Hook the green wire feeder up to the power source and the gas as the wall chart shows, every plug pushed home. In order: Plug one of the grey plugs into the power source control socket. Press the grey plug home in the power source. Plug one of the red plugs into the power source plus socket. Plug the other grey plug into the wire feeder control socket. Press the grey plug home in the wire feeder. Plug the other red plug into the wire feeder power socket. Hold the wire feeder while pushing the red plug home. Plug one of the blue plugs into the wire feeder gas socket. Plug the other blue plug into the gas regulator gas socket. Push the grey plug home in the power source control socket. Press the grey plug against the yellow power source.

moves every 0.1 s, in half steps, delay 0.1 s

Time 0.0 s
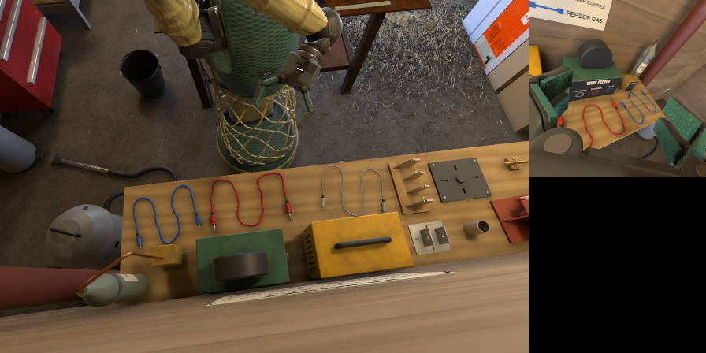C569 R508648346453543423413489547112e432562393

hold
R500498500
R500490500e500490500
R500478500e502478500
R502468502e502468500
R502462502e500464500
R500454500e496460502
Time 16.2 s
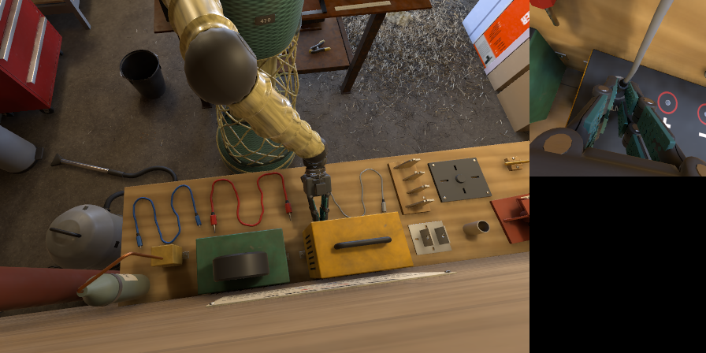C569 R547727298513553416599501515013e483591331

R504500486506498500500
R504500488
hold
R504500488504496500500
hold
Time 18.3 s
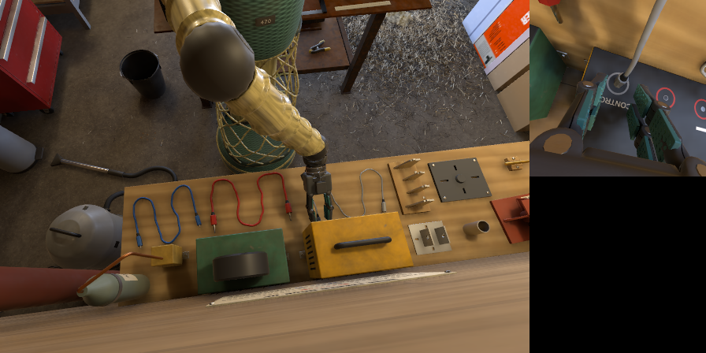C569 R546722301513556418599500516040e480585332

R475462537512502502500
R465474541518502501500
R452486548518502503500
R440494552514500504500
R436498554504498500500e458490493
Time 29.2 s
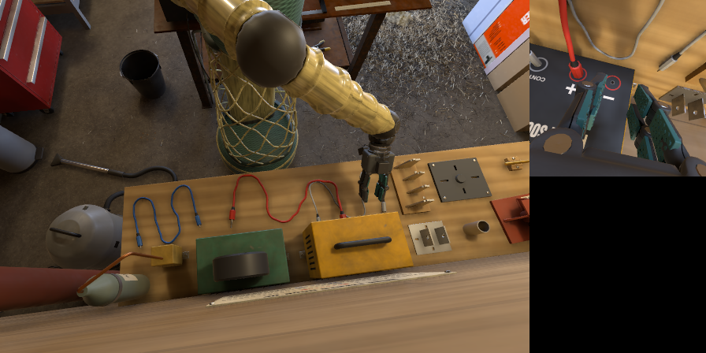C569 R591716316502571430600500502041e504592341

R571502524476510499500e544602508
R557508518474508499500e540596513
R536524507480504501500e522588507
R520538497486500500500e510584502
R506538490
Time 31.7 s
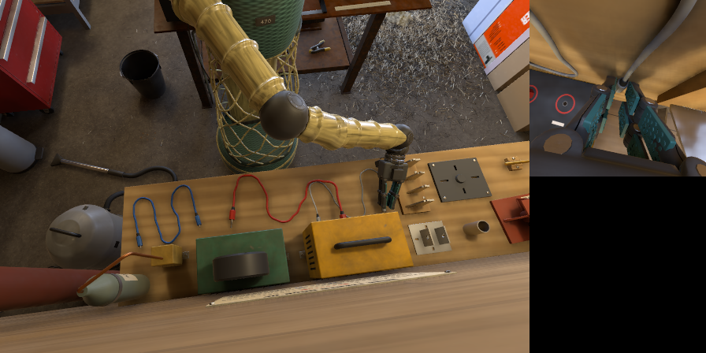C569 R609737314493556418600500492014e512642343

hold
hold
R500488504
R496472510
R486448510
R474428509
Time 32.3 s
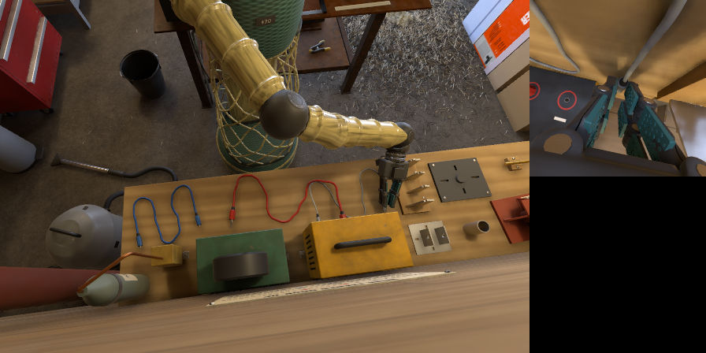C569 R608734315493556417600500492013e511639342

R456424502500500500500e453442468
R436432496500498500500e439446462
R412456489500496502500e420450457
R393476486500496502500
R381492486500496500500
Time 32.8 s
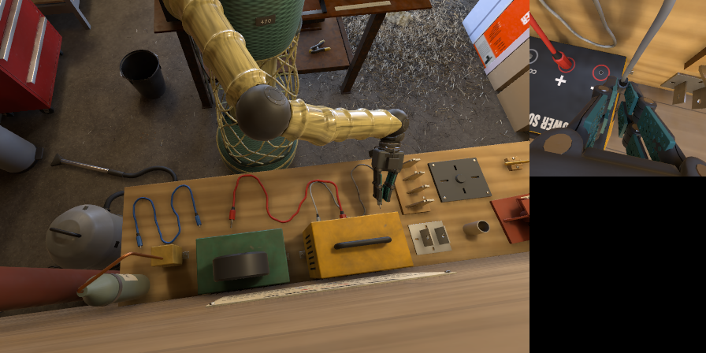C569 R594717315495556417600500494013e497624333

R375498486500494500500e395468464
R373500484500494502500e391474468
R373500484500494502500e385474472
R373500486500494500500e389474480
R371502486500494500500e381474484
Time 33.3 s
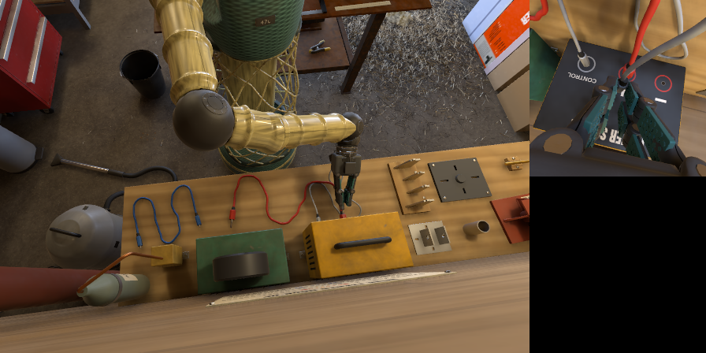C569 R561716311501556417600500501013e468615323

R373500486500494500500
R373500486500494502500
R379500486500494502500e382472502
R384502488502494500500e380478508
R392508488500494500500e396486514
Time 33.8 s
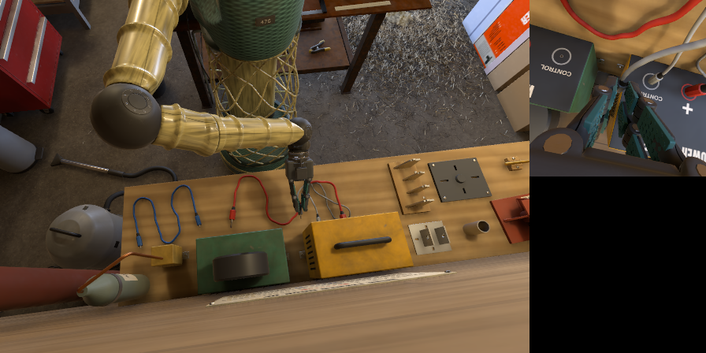C569 R526716307506556417600500508013e435607321

R401518485500496502500e406492513
R427532484e436512510
R449542486500500500500
R470540489
R482526493
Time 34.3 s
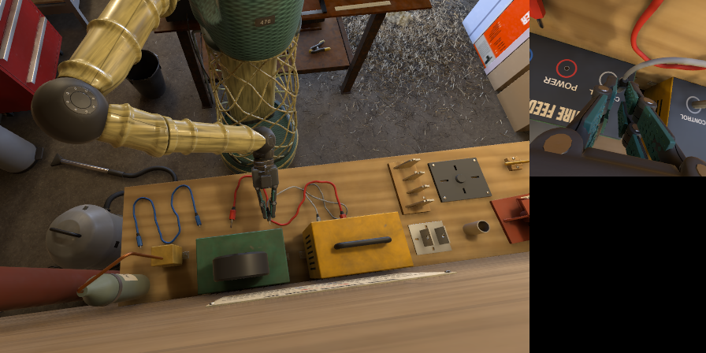C569 R502723303509556418599500511013e413608323

R492512498
hold
hold
hold
hold
R500500494
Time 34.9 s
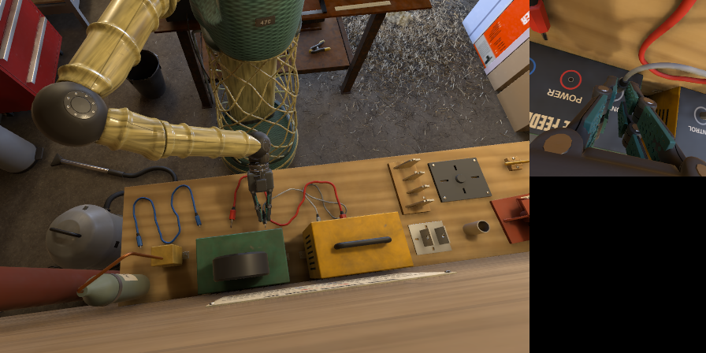C569 R500726301509556418599500511013e412610323

R500500488
R501500482
R501498478502502500500
R501498478
R501500482
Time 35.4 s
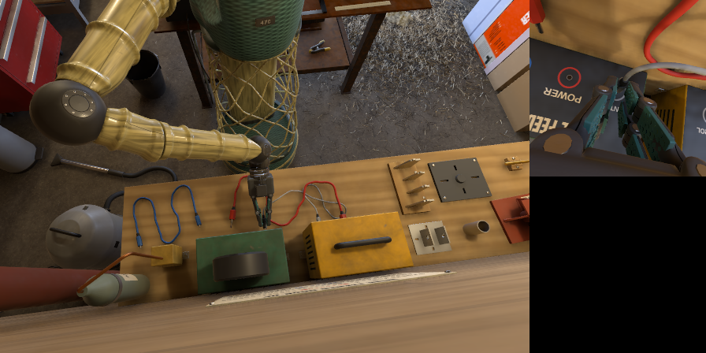C569 R500726297509556418599500510013e412609324

R502500486
R502498490
R502500492
hold
hold
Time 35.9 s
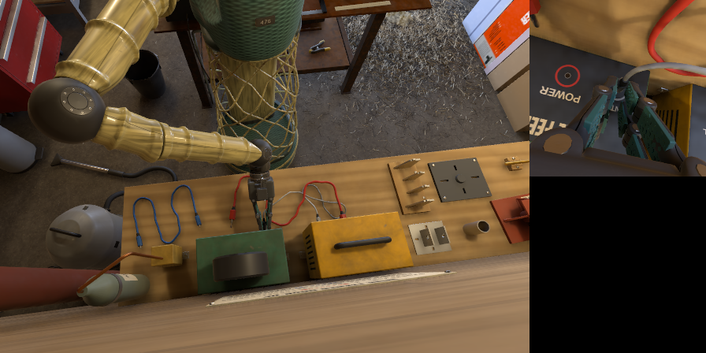C569 R500726294508557418599500510013e412608324

hold
R502500492496500500500
R502500486494498500500e498512500
R503500480494498500500
R503500474492500498500
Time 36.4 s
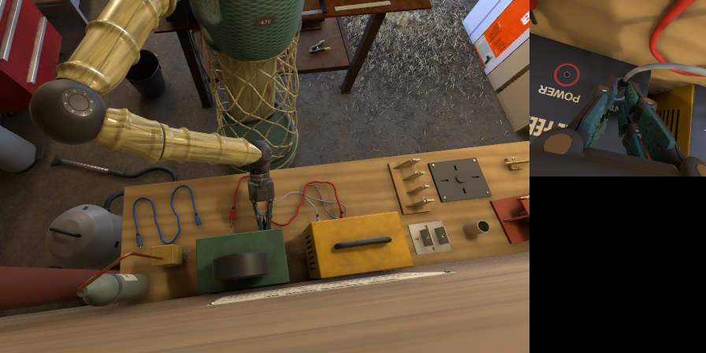C569 R500726294509556417599500511013e412609324

R503500468
R505500466490500500500
R503500468
R503500466490500498500
R503500470
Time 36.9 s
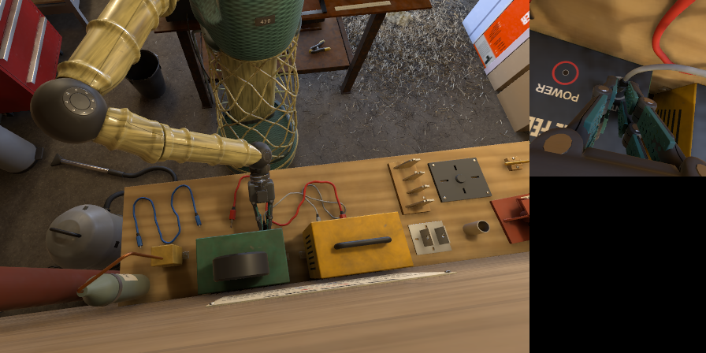C569 R500726292509555417599501511013e412609324

R503500476494502498500
R501500482498502500500
R502500490500502500500
hold
hold
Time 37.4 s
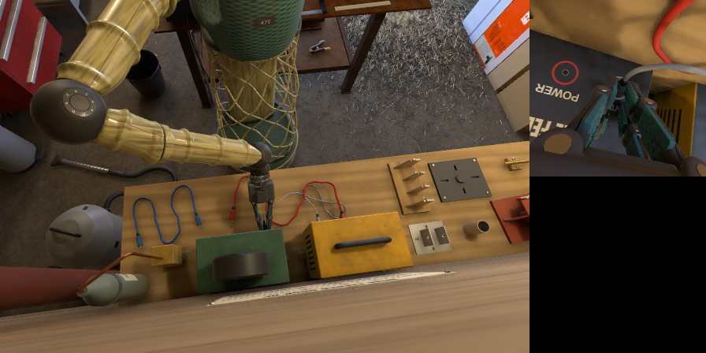C569 R500726292509555417599500511013e412609324

R502500496500500500500
R502498500
hold
hold
R502498500500500500526
hold
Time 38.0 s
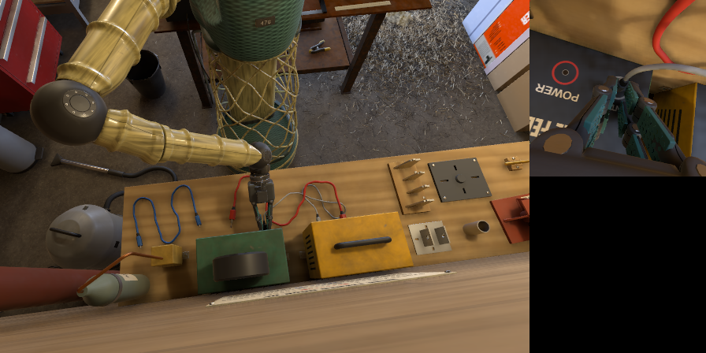C569 R500726292509555417599501511013e412609323

R500500500
hold
hold
hold
R500492506
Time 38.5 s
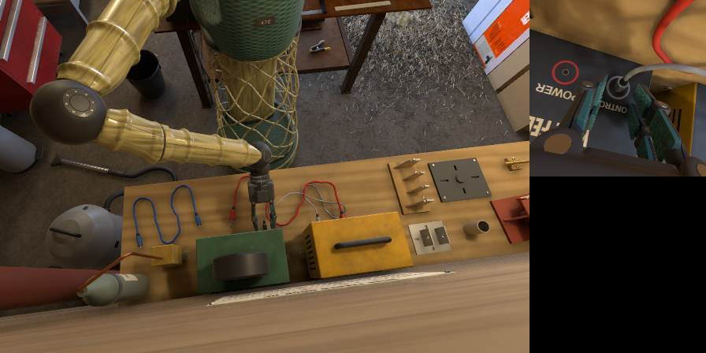C569 R500726292509555417599500511040e412609324

R498480512
R493464524500502500500e484476505
R483452535500504500507e476472509
R466460545500508500500e468478511
R446474552502512500500e461492515
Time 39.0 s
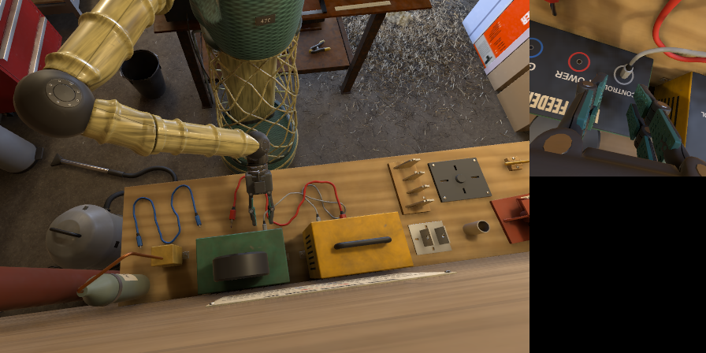C569 R497718298508555417600500509044e409604325

R432484554502516500500e457500516
R424494557500518500500e456510514
R426502555500518500500e460516511
R435512544502516502500e468520509
R453530526502512502500
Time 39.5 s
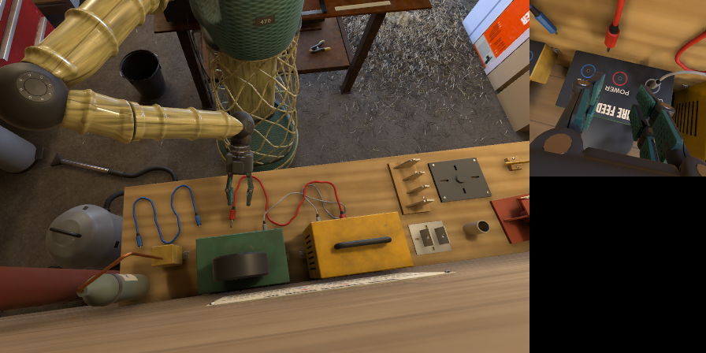C569 R478715313496556417600500495047e397604329

R474540507500508500500
R488538496
R496528494
R500512498
hold
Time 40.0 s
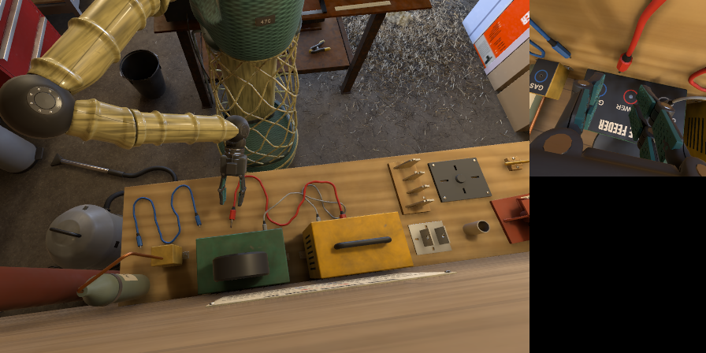C569 R473724314492556418599500490047e395611328

hold
hold
R500510492500500500488
R499522484
R497536478500502500500
R497542474e508528496
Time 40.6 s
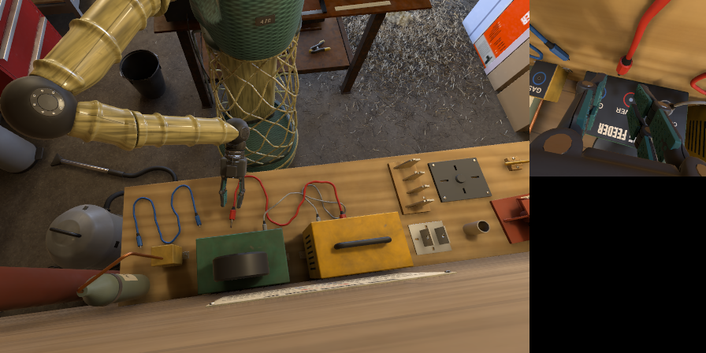C569 R473727313491556418599500490034e396612328

R499540478e504532498
R500532486
R500520494
R500512496
hold
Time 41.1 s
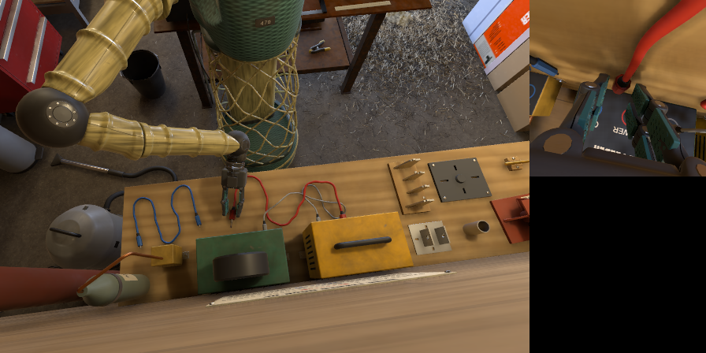C569 R472736307491556418599500489035e397619327

hold
R500500500500500500465
hold
hold
hold
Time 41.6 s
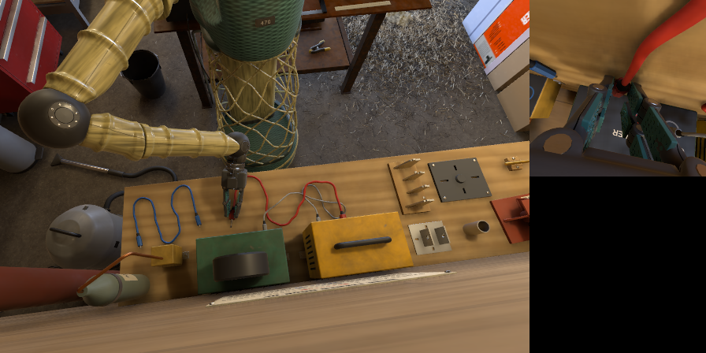C569 R472737307491556418599500489021e398619327

hold
hold
R502488500
R502476500500498500500
R508466496500492500500
R516462489500484500500
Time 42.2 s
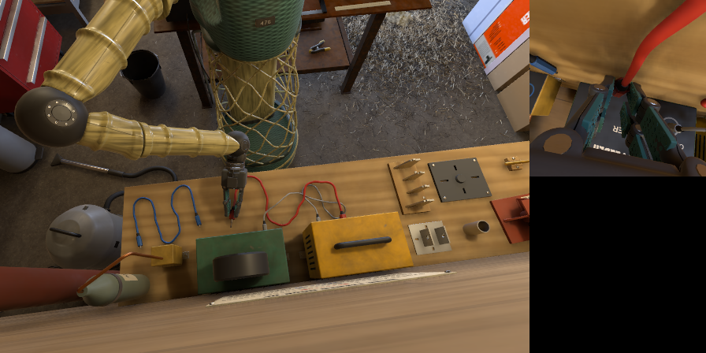C569 R472735307491556418599500489020e397617327

R524468485500478500500
R527480483500474500500
R524488485500478500500e488482506
R514492492500486500500
R506496498500492500500
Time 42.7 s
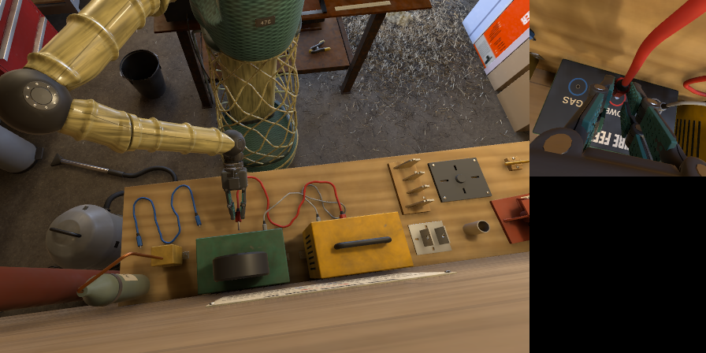C569 R478728303507556417600500508020e394608329

hold
hold
R500500500
hold
R500500494
R502498488502500500500
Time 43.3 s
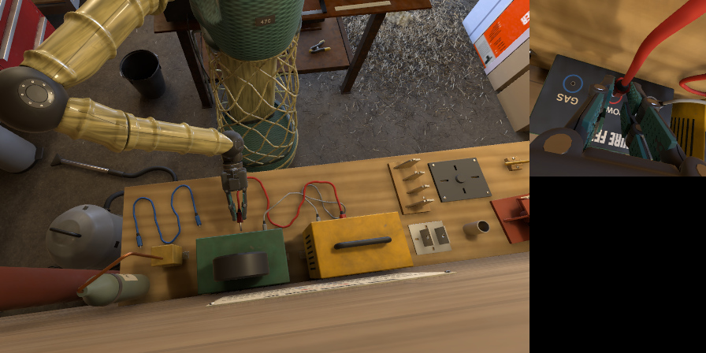C569 R479727303510556418599500512020e394607329

R503498484
R503498480
R501498480
R501500482
R502500488
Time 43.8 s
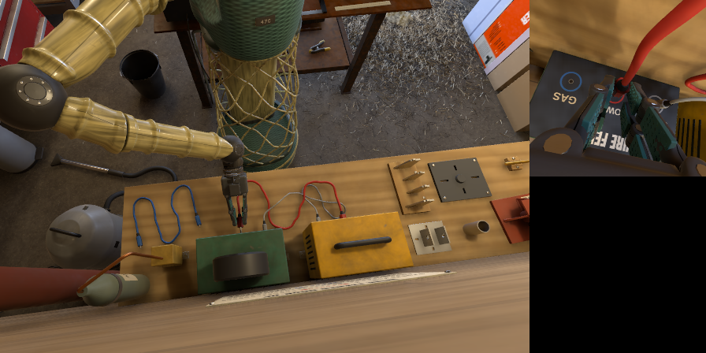C569 R479727298510557418599500512020e394606329

R502498492
R502498496
hold
hold
R502498492
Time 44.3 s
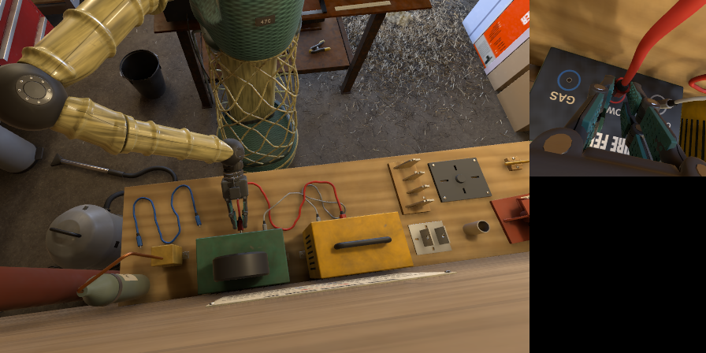C569 R479727296510557418599500512020e394605329

R502498486
R503500480
R503500474
R503502470496502500500e500506498
R503500470494502500500
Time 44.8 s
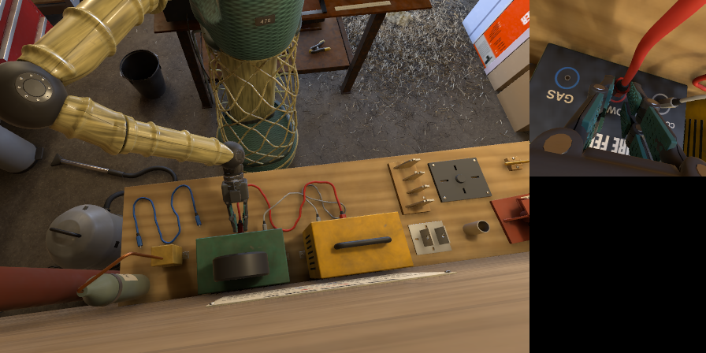C569 R480727293510557419599500512020e395604329

R505500464492500498500
R505500460490500498500
R503502468
R503500472
R503500474
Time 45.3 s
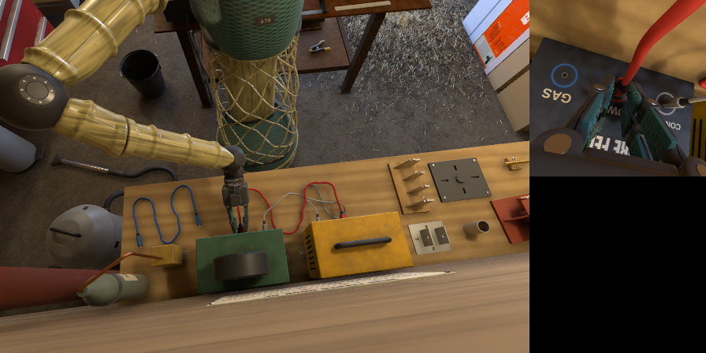C569 R480727290510555417599500512020e395606329

R503500478
R502500486500500500500
R502498492502500500500
R502498494
hold
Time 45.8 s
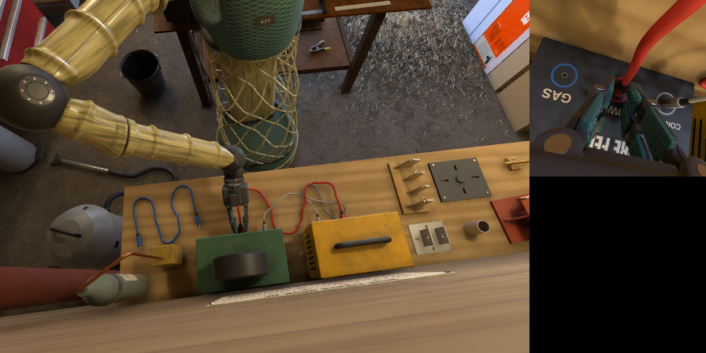C569 R480727290510555417599500512020e395605329

hold
R502500498
R500500500
R500500502500500500500
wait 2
R500500502502500500526
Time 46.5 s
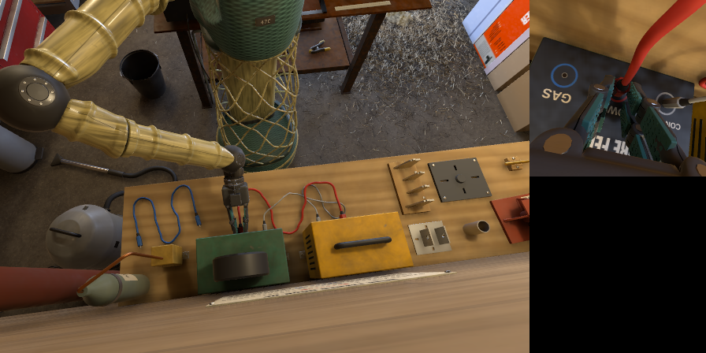C569 R480727290510555417599500512020e395606329

hold
hold
R502498500
hold
hold
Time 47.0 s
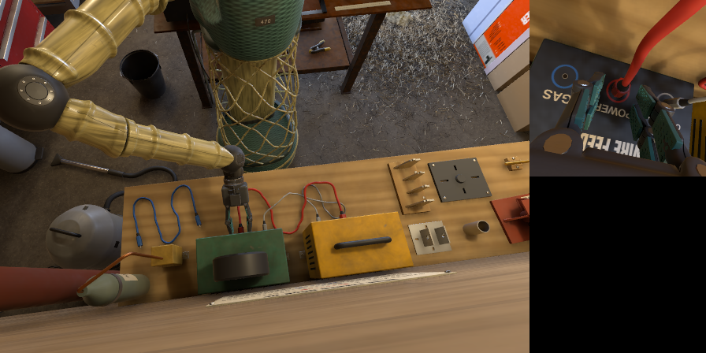C569 R480727290510555417599500512047e395605329

hold
R500490506
R498478512
R493464522502500502500e478474513
R485456529506498502494
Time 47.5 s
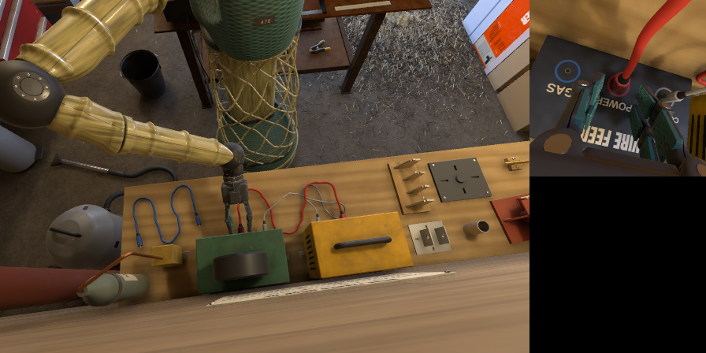C569 R480724292510556417599500512047e394603330

R471460531514496502500
R455474532522494503500
R437486530524490503500
R423494533522488503500e412458563
R415496535516488501500e400474571
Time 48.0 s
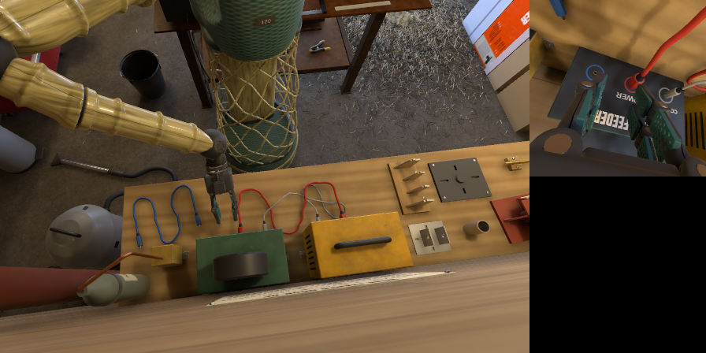C569 R467717300513568428598500518041e380590339

R413494535506488500500e395492578
R413494533494486498500e387512588
R415496531484486497500e397516588
R431500528478490495500e407538581
R447508518478492493500e413566579
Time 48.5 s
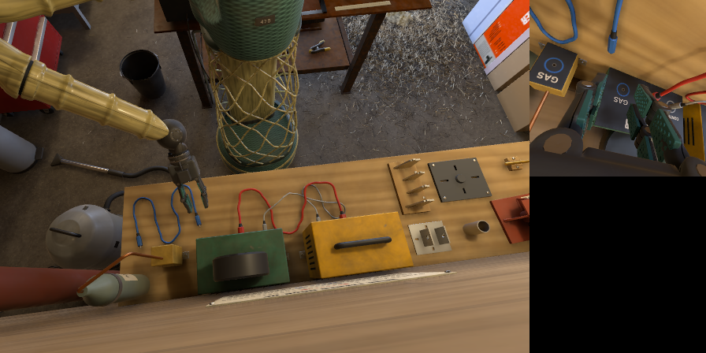C569 R444715309523566428595500531041e351589361

R468526505482494495500
R484538497490496496500
R498538492496500498500
R504528492498500500500
R504514498
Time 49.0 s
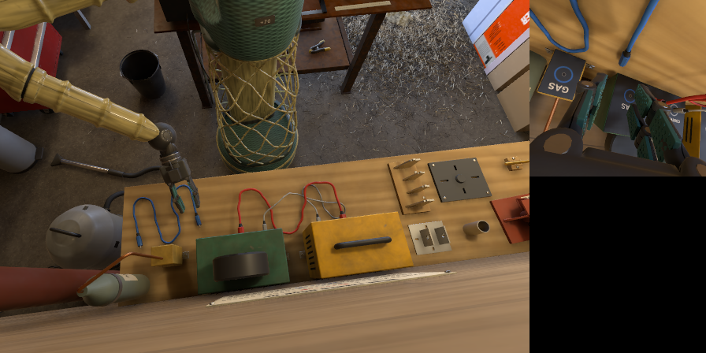C569 R438723310528556422594500534041e338604371

hold
hold
hold
hold
R502498500
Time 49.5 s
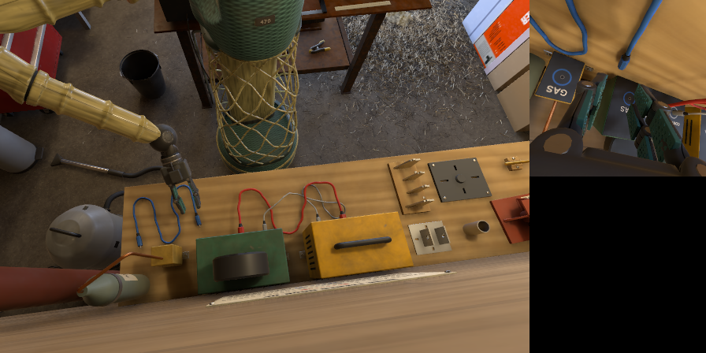C569 R437724309529556422594500534040e339605369

hold
R502496498
hold
hold
hold
R504510494500500500488
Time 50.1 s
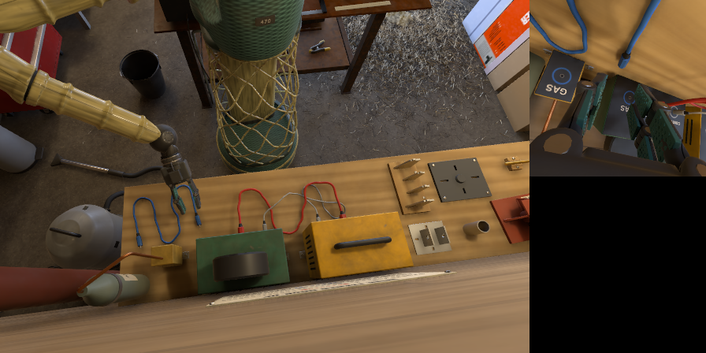C569 R438724309529556422594500534041e339604369

R506522488500502500500
R507536478
R509544474
R507544478
R506534486e515524479
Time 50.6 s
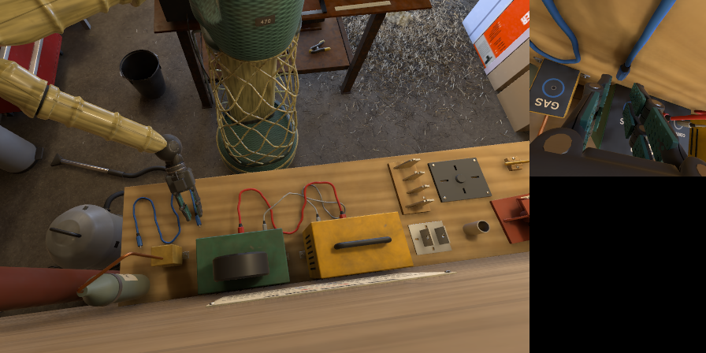C569 R439732304528556422594500534028e345608362

R502520494
R502510498
R502506500
hold
hold
